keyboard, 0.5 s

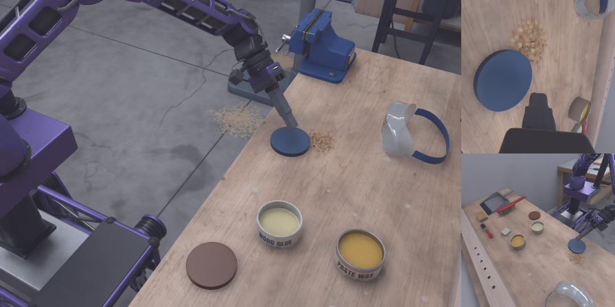R 139 677 767, 49 68 -55, 49 -73 -47, 0. Camera 746, 0 71 70, 100 0 0

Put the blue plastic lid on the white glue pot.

> d4 f5 w6 i1 l1
